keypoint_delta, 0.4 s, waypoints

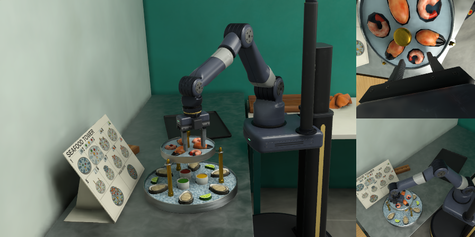R 23 553 1331, 0 100 0, 93 0 37, 60. Base. Camera 761, -2 32 95, 100 7 0

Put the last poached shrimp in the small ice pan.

R513421561453500481546500518 B500500500
